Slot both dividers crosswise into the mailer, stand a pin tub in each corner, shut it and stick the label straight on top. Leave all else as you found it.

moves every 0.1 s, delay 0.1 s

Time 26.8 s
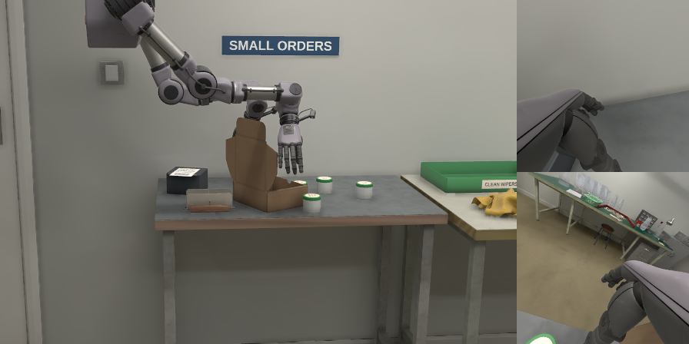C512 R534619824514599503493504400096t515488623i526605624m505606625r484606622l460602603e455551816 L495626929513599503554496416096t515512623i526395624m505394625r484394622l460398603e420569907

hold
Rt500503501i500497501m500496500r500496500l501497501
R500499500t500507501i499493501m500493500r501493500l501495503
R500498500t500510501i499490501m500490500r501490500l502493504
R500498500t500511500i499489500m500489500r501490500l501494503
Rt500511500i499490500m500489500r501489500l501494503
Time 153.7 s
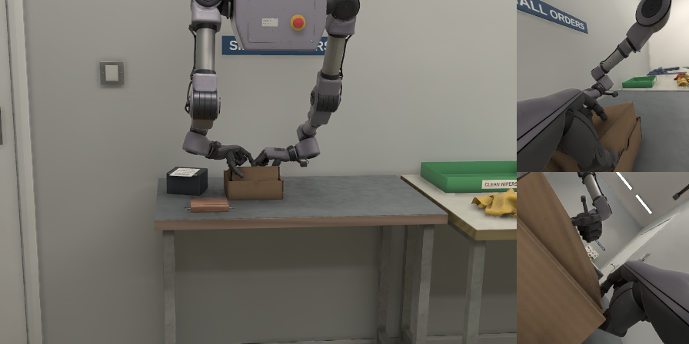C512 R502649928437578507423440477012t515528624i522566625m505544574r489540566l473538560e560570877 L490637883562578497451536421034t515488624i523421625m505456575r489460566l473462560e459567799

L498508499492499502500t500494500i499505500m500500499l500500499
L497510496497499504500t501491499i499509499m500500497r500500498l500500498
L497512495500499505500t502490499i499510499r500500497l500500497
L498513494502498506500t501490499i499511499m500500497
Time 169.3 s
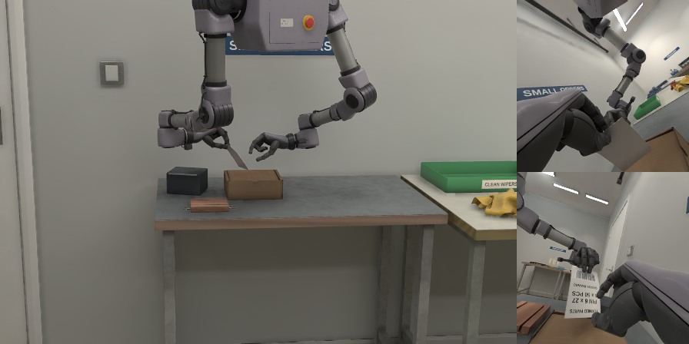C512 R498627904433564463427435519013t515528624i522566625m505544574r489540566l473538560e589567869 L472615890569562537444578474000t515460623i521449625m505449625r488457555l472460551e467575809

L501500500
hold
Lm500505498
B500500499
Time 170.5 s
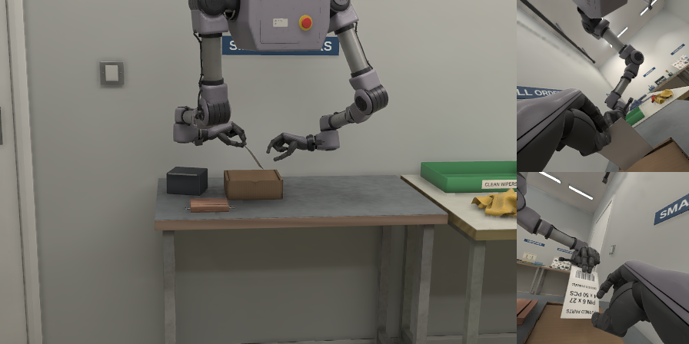C512 R517627906426564480433435536013t515528624i522566625m505544574r489540566l473538560e596567853 L488615899576563517438578488000t515460623i521449625m505449625r488457555l472460551e465574821

B500500468
B500500485
hold
hold
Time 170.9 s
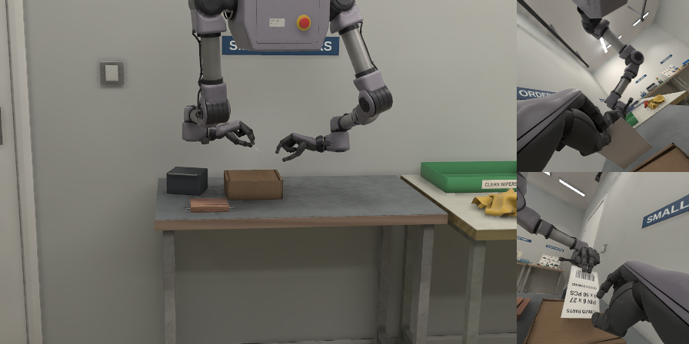C512 R523627906425564486436435541013t515528624i522566625m505544574r489540566l473538560e598567844 L494615901577563511438578494000t515460623i521449625m505449625r488457555l472460551e465574827

hold
hold
L500505500502500500500
L499511500503500500500
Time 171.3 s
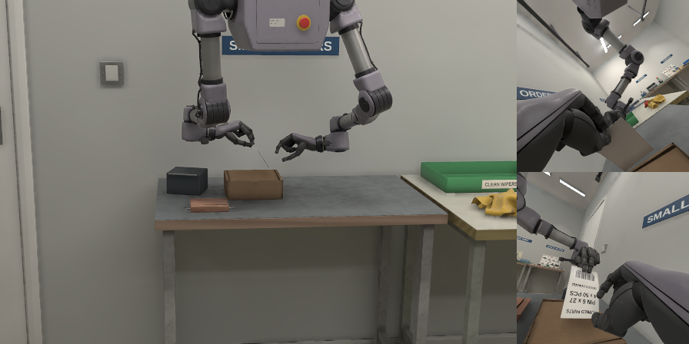C512 R523627906425564486436435541013t515528624i522566625m505544574r489540566l473538560e598567844 L494616900577563512438578494000t515460623i521449625m505449625r488457555l472460551e464574827

L499514500503500500500
L498515500
L495517500501500501500
R499500500 L492518500
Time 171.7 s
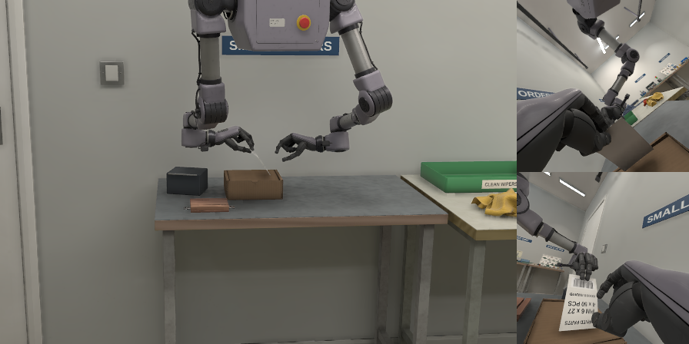C512 R523627906425564486436435541013t515528624i522566625m505544574r489540566l473538560e598567844 L493622901577562514438578497000t515460623i521449625m505449625r488457555l472460551e463574829

R495501500499502500500 L490518499
R489503501497504501500 L490517499
R479506502494506502500 L491516499
R469507504492509502500 L492515499
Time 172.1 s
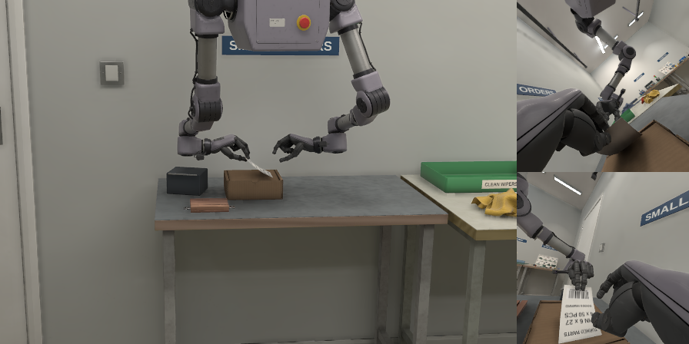C512 R520628906424563487439436546013t515528624i522566625m505544574r489540566l473538560e596568843 L489630900577562514437578497000t515460623i521449625m505449625r488457555l472460551e458574833

R462509503490511503500 L492515499
R461511502490511503500 L493515499
R464513502494508502500 L495513500
R469515500497505500500 L496510500
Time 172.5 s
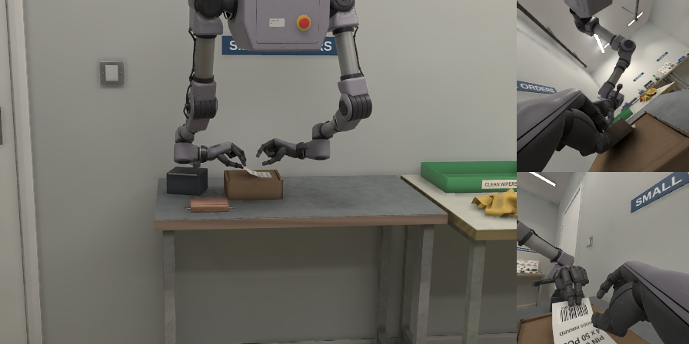C512 R503632907419558490450441563013t515528624i522566625m505544574r489540566l473538560e581572840 L486636900577562514437578497000t515460623i521449625m505449625r488457555l472460551e454572839

R479515499 L498506500
R488514499 L499502500
R495514500500500500500
R499513500
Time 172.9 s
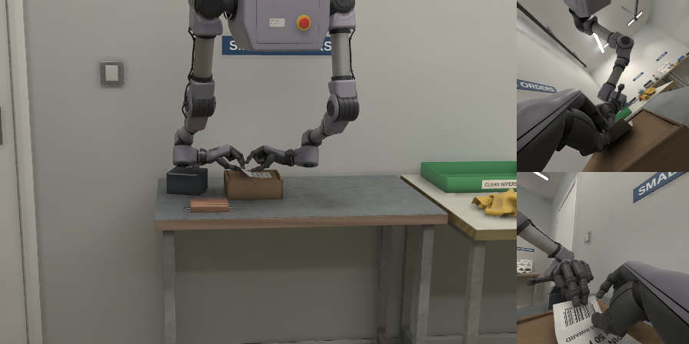C512 R495639907419558492452442566013t515528624i522566625m505544574r489540566l473538560e571573842 L485638900577562514437578497000t515460623i521449625m505449625r488457555l472460551e452571843

R501513500
R500511500t498497501
R500508500t496492502
Rt494488503
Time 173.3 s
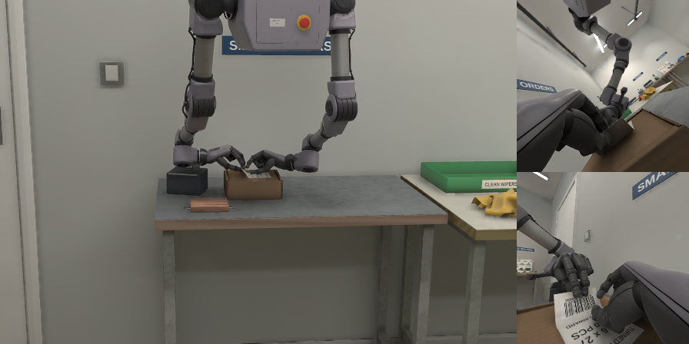C512 R495643907419558491452442566003t521537622i522566625m505544574r489540566l473538560e570574846 L486638900577563514437578497000t515460624i521449625m505449625r488457555l472460551e452571843

Rt492485503
Rt490483503
Rt489482503 Lt501492497i500506498m500504498
Rt488480503 Lt500497499i500502499m500501499
Rt487478503 Lt500501500i500499500m500499500
Rt486477503
Rt485475502 Lt500501500i500499500m500499500
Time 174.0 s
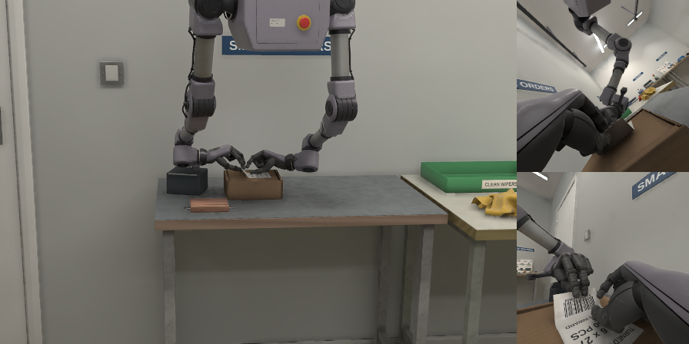C512 R495643907419558491452442566005t520536622i522566625m505544574r489540566l473538560e570574846 L486638900577563514437578497000t515461624i521448625m505448625r488457555l472460551e452571843

Rt484474502 Lt500501500i500499500m500498500
Rt483473502 Lt500503500i500497500m500496500
Rt482472501 Lt500507500i501493500m500492500r500501503l500501502
Rt481471501 Lt500508500i501493500r500501505l500502505
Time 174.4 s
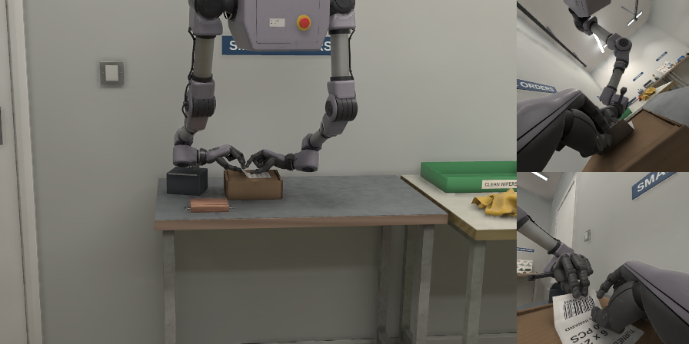C512 R495642908419557491452442566006t519534623i522566625m505544574r489540566l473538560e570574845 L485638900577563514437578497001t515463624i521447625m505446625r488457555l472460551e452571842

Rt481470500 Lt499508500m500495500r500501506l501502506
Rt480470500 L500499500r500501505l500501505
Rt480469500 L502496500t499503500r500501505l500501504
Rt479469500 L505493501r500501504
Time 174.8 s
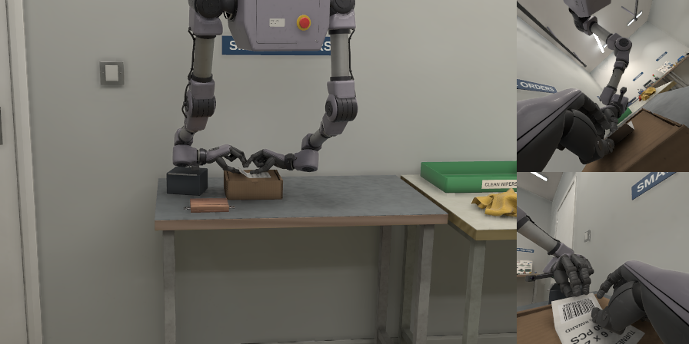C512 R495642907418557491452442566007t518533623i522566625m505544574r489540566l473538560e570574845 L485638900577563514437578497017t515471624i522440625m505440625r488459561l473462557e452571842

Rt479468499 L505490501t499500500r500501503
L504487501t499499500
Rt479467499 L501484500t499496500
Rt479466499 L498482500t500493499
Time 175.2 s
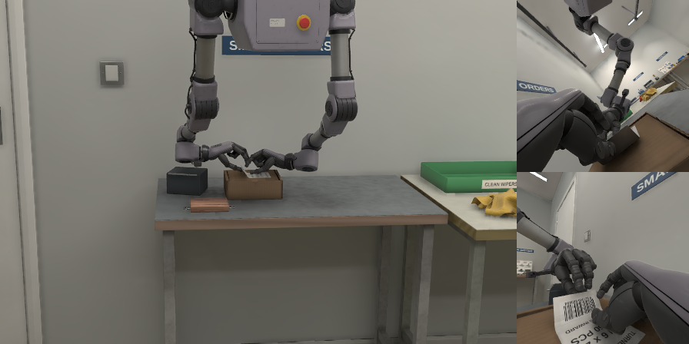C512 R495642907418557491452442566008t517532623i522566625m505544574r489540566l473538560e570574845 L488635900577563514437578497022t515477625i522440625m505439625r489460566l473463559e455573838

Rt479466499 L491480500t500487498
Rt479465498 L484477500t501481497
Rt478464498 L473472499t502474496
L469472496t503473495
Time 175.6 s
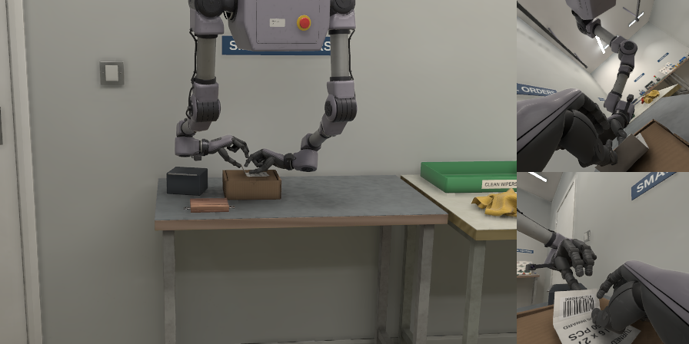C512 R494641908418556491453442566007t517534623i522566625m505544574r489540566l473538560e570574845 L486628900577562514438578497031t512486626i522440625m505439625r489460566l473463559e456574833

L474479496t503483496
Rt483462499 L485488497t500500501
L493494499t500505502
Rt484463499 Lt499506502
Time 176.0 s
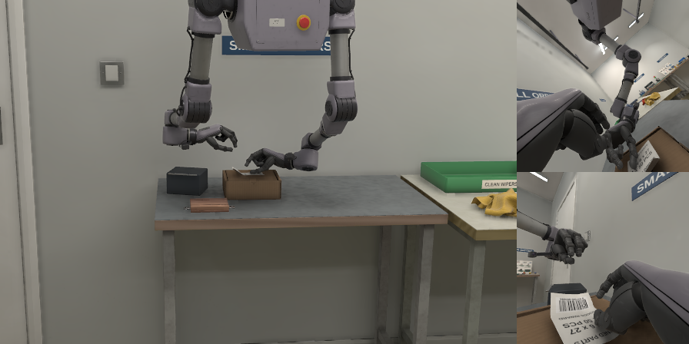C512 R494641908418557491452442566007t513533623i522566625m505544574r489540566l473538560e570574845 L476619899577563514437578497007t516461622i522440625m505439625r489460566l473463559e449574827

Rt485463499 Lt500503501
hold
R501511495t486463499
hold
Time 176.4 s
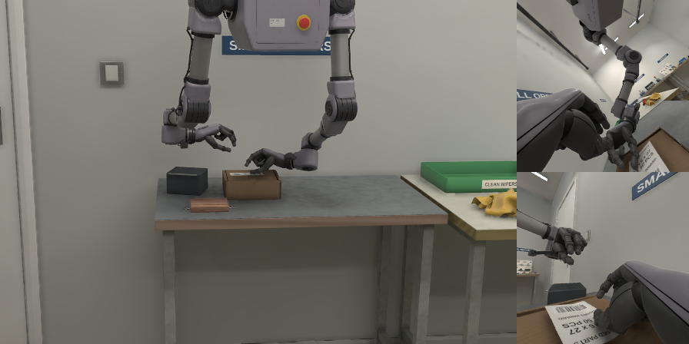C512 R495641908418557491452442566007t514533623i522566625m505544574r489540566l473538560e570574845 L475618899577563514437578497013t515467624i522440625m505439625r489460566l473463559e449574827

Rt486463500 L500500498
Rt487463500
hold
L499501498
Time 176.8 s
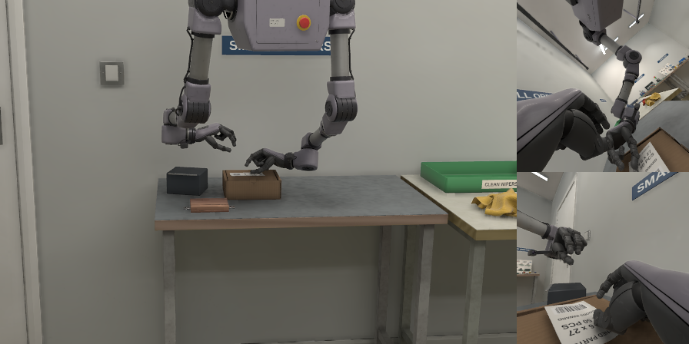C512 R495641908419557492452442566008t514532623i522566625m505544574r489540566l473538560e570574845 L475618899577563514437578497013t515467625i522440625m505439625r489460566l473463559e449574827

Rt487464500
Rt488464500
Rt488465500
hold
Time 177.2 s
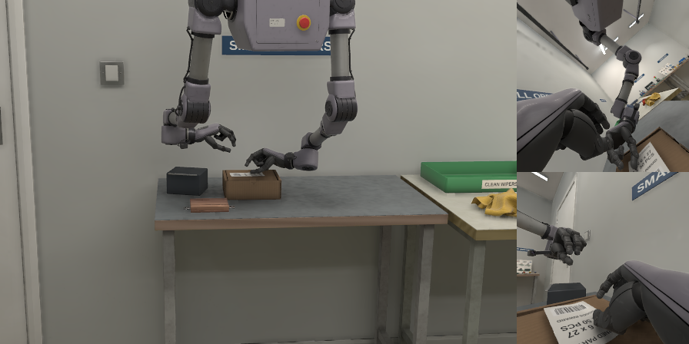C512 R495641909419557492452442566008t515532623i522566625m505544574r489540566l473538560e570574845 L475618899577563514437578497013t515467625i522440625m505439625r489460566l473463559e448574827

hold
Rt488464500
hold
R501506494
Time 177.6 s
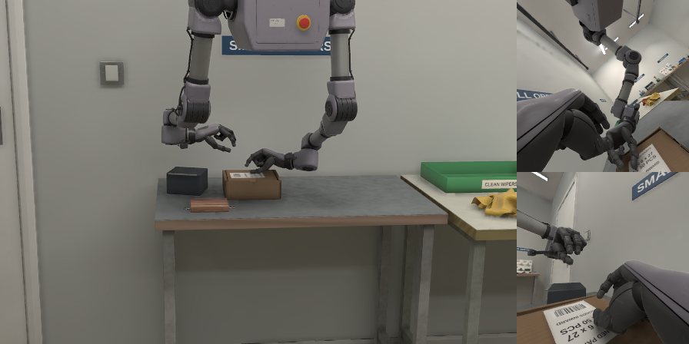C512 R495641908419557492452442566007t515533623i522566625m505544574r489540566l473538560e570574845 L475618899577563514437578497013t515467625i522440625m505439625r489460566l473463559e448574827

R501499494
R501491494t490465500
R502484495
R494485494500501500500t495478499 L501500499
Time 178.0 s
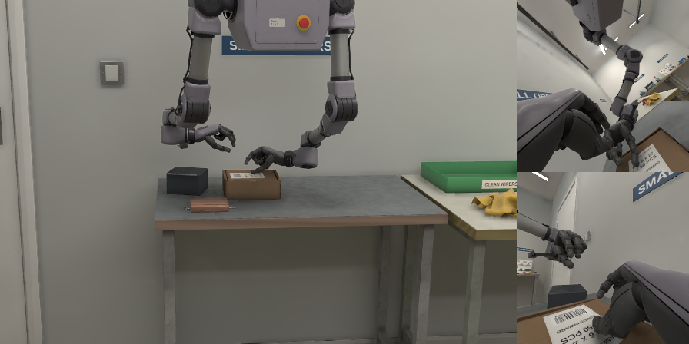C512 R494638908419558492452442566021t510520624i522566625m505544574r489540566l473538560e571574842 L475618899577563514437578497013t515467625i522440625m505439625r489460566l473463559e448574827

R482490491500501500500t499491499
R471497489t504508501
R466504488t508523501
R474511490t508525501
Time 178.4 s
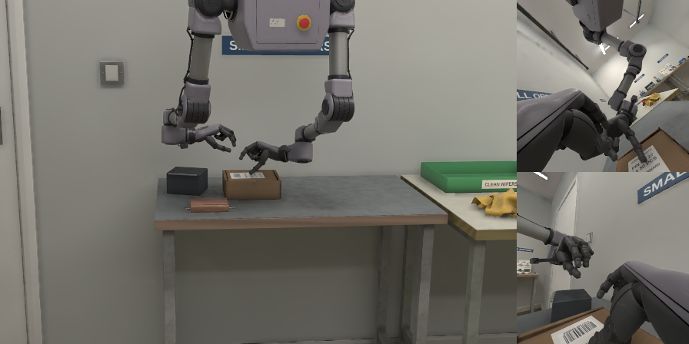C512 R487634904419558492452442566039t507501624i522566625m505544574r489540566l473538560e565573836 L475618898577563514437578497013t515467625i522440625m505439625r489460566l473463559e449574827

R487517495t506519500
R496518499
R499517500
R500512500
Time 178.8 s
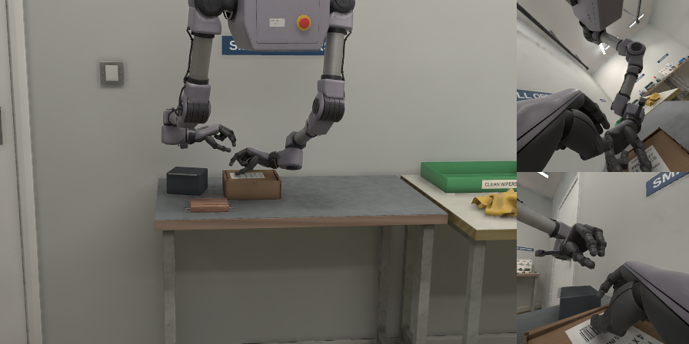C512 R480640901419558492452442566014t515527625i522566625m505544574r489540566l473538560e559573839 L475618899577563514437578497013t515467625i522440625m505439625r489460566l473463559e449574827

hold
Rt494492501
Rt493490501
R500496500t492488502
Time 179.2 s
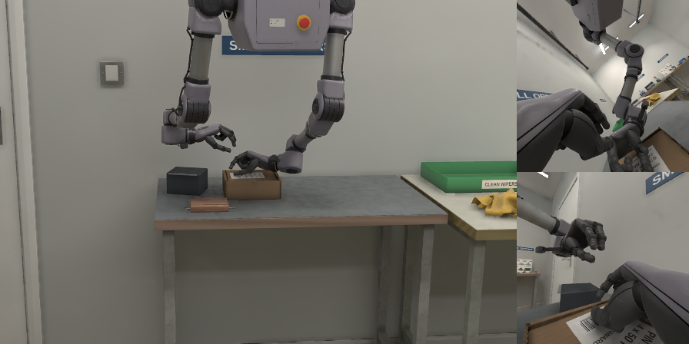C512 R480642901419558492452442566006t520535622i522566625m505544574r489540566l473538560e559574841 L475618898577563514437578497013t515467625i522440625m505439625r489460566l473463559e449574827

R500486500t491487502
R509483501t493488502
R519484502t499497500
R524493503t503503500
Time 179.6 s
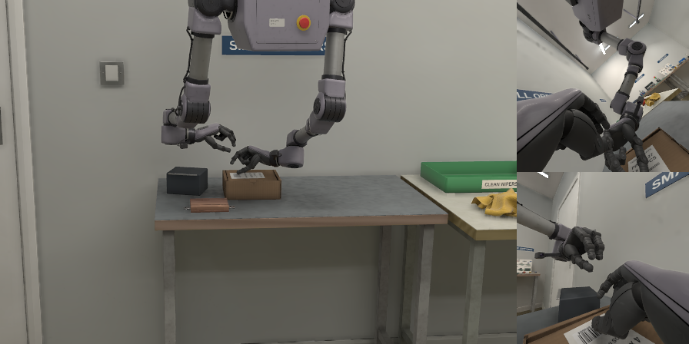C512 R482637902419558492452442566018t511522625i522566625m505544574r489540566l473538560e560573837 L475618898577563514437578497013t515467625i522440625m505439625r489460566l473463559e448574827

R522504503t504505499
R514513502t503505500
R506518501
R501516500
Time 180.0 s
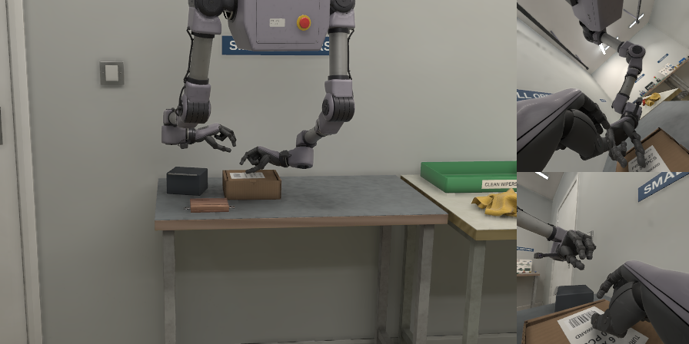C512 R490640903419558492452442566014t515527624i522566625m505544574r489540566l473538560e567573838 L475618899577563514437578497013t515467625i522440625m505439625r489460566l473463559e448574827

R500511500
Rt497495501
R498504500t494491501
R498501500t493489502
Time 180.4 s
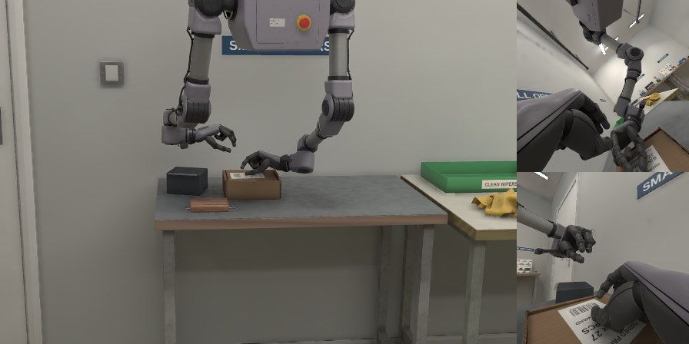C512 R491642903419558492452442566005t520535623i522566625m505544574r489540566l473538560e567574842 L475618898577563514437578497013t515467625i522440625m505439625r489460566l473463559e449574827

R498496500t492487502
R501487500t492487502
R505479500t493488502
R515482501t498495501
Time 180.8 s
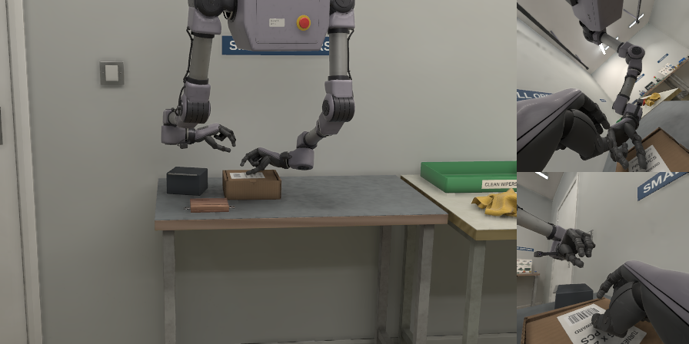C512 R491639903419558492452442566016t513524624i522566625m505544574r489540566l473538560e568573839 L475618899577563514437578497013t515467625i522440625m505439625r489460566l473463559e448574827

R526493503t502503500
R525506504t504506499
R514516502
R503518501
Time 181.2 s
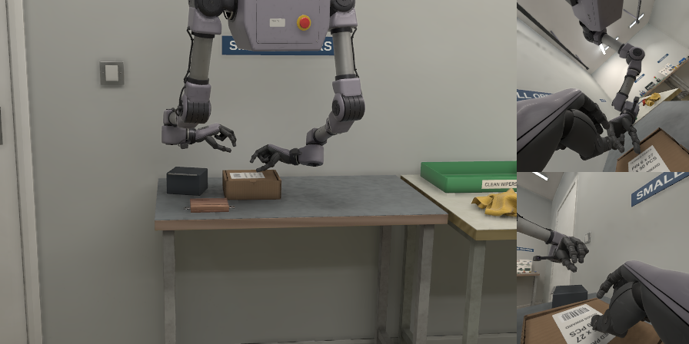C512 R500638904419558492452442566015t514525625i522566625m505544574r489540566l473538560e575572837 L475618899577563514437578497013t515467625i522440625m505439625r489460566l473463559e448574827

R500516501
R500511500
hold
Rt494492502
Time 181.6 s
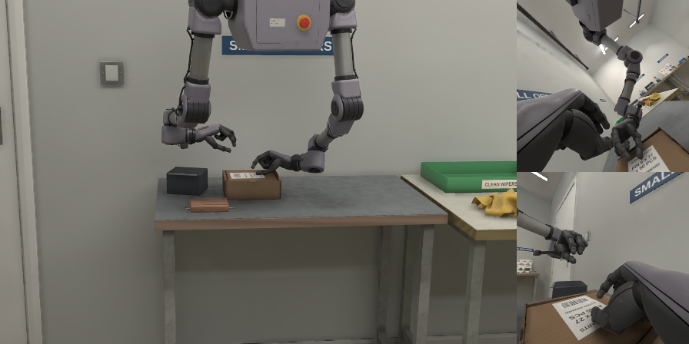C512 R501642904419558492452442566006t520534622i522566625m505544574r489540566l473538560e575573842 L475618898577563514437578497013t515467625i522440625m505439625r489460566l473463559e449574827

Rt493490502
Rt492489503
R499500499t491487503
R499494499t490486503
R500486499t490486502
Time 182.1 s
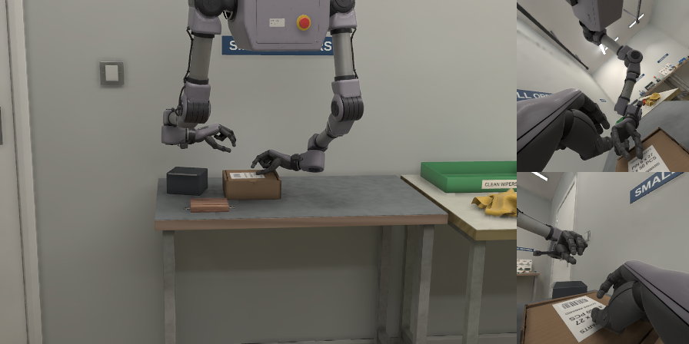C512 R500641904419558492452442566008t517532624i522566625m505544574r489540566l473538560e575573842 L475618899577563514437578497013t515467625i522440625m505439625r489460566l473463559e449574827

R503479500t492487501
R511473501t499496500
R521471502t504505499
R527472502t506508499
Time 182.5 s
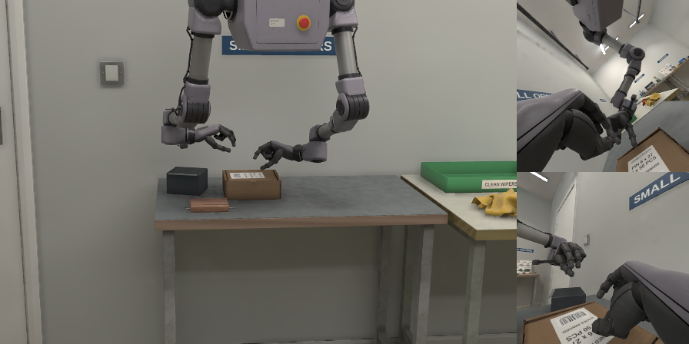C512 R504632905419558492452442566021t509520625i522566625m505544574r489540566l473538560e579571836 L475618898577563514437578497013t515467625i522440625m505439625r489460566l473463559e448574827

R527474503
R521480502
R513487501
R506494500
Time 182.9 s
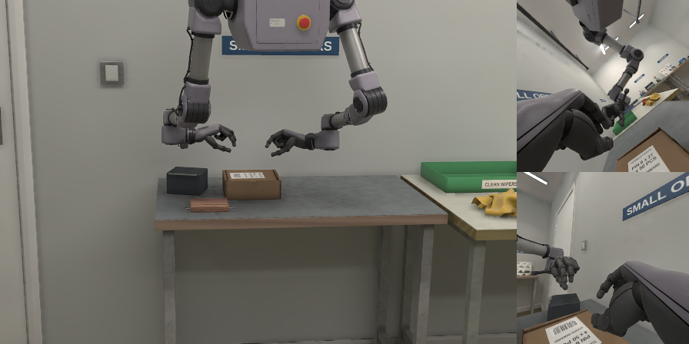C512 R514622906419558492452442566013t515527624i522566625m505544574r489540566l473538560e592567833 L475618899577563514437578497013t515467625i522440625m505439625r489460566l473463559e448574827

hold
hold
hold
hold
R503496502t500497500i500503500 L497496500t500502500i500497501m500498500
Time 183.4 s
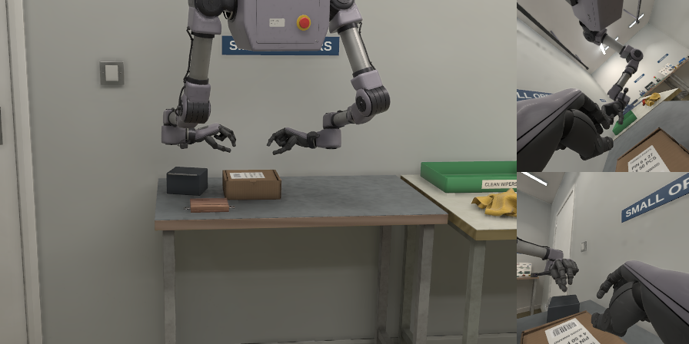C512 R515621906419558492452442566013t515527624i522566625m505544574r489540566l473538560e594566833 L475618898577563514437578497013t515467625i522440625m505439625r489460566l473463559e448574827

R507491503t501493500i501507500 L493491501t500506500i501494501m500494500
R511486504t500490500i501510500 L489486502t500509500i501491500m500491500
R513483505t500489500i501511500 L486483502t500511500i501489500m500489500
R513482505t500488500i501511500 L485482502t500511500i501489500m500489500
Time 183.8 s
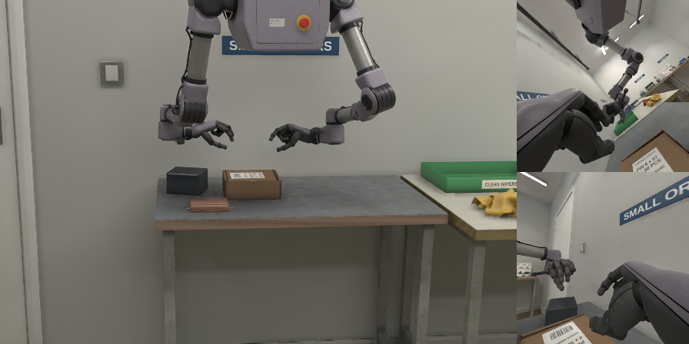C512 R519616907419558492452442566025t515520624i523574625m505544574r489540566l473538560e599564833 L471614899577563514437578497026t515474625i522433625m505433625r489460566l473463559e446574826

R513482505 L485482502t500512500i501488500m500489500
R512485504 L488485501t500512500i501489500m500489500
R508490503 L492490501i501492500m500492500
R504495502 L496495501m500495500
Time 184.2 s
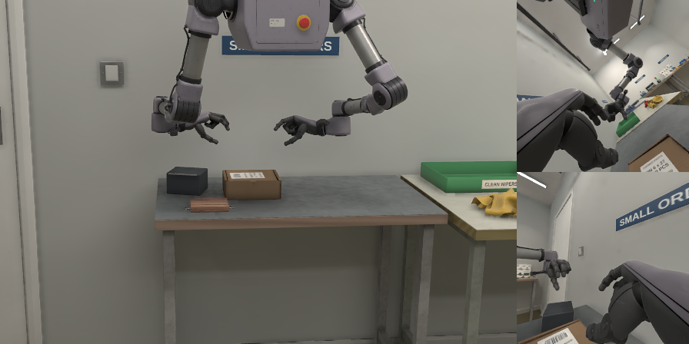C512 R524609909419558492452442566039t515510624i524583625m505544574r489540566l473538560e609560835 L466607900577563514437578497054t515487625i524419625m505419625r489460566l473463559e441573824

hold
L500500500
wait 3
L500500501
hold
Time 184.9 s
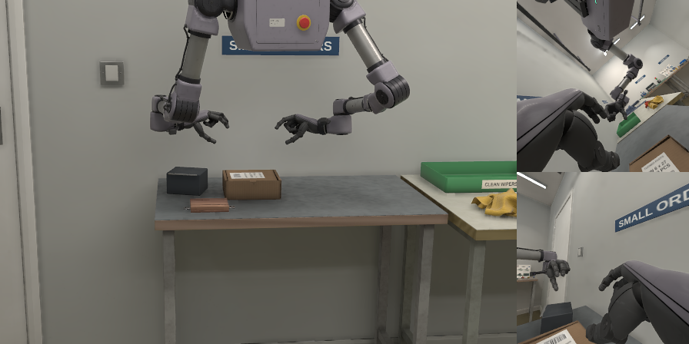C512 R525608909419558492452442566039t515509624i524583625m505544574r489540566l473538560e611559836 L465606900577563514437578497059t515490625i524416626m505416625r489460566l473463559e440573824

R500499500
hold
hold
hold
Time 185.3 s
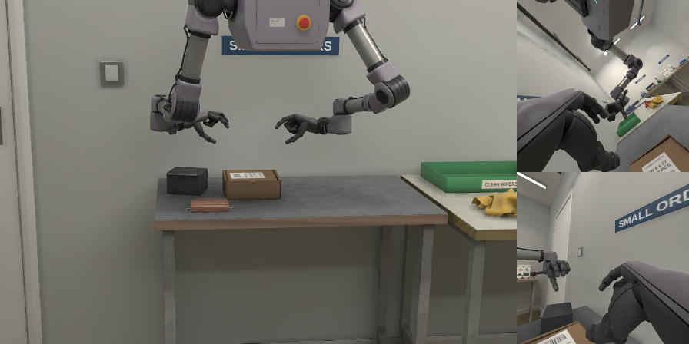C512 R525608909419558492452442566039t515509624i524583625m505544574r489540566l473538560e611559836 L465606900577563514437578497059t515490625i524416626m505416625r489460566l473463559e440573824

hold
hold
hold
hold
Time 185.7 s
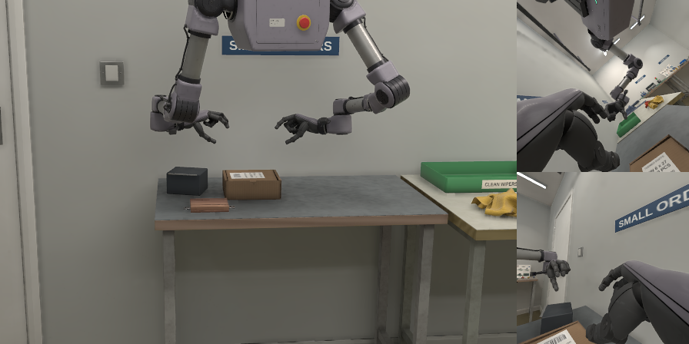C512 R525608909419558492452442566039t515509624i524583625m505544574r489540566l473538560e611559836 L465606900577563514437578497059t515490625i524416626m505416625r489460566l473463559e440573824

hold
hold
hold
hold
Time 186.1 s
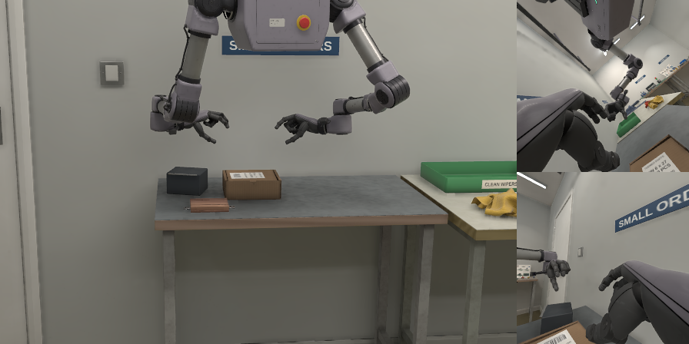C512 R525608909419558492452442566039t515509624i524583625m505544574r489540566l473538560e611559836 L465606900577563514437578497059t515490625i524416626m505416625r489460566l473463559e440573824

done
